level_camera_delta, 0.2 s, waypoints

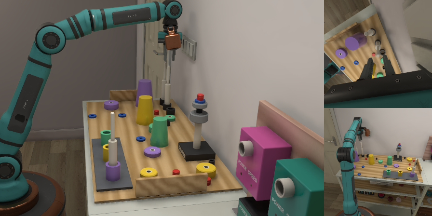R 47 348 1707, 0 100 0, 100 0 -1, 28. Base. Camera 1436, 1 33 94, 100 -4 0

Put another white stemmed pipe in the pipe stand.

R500515500 B500500500
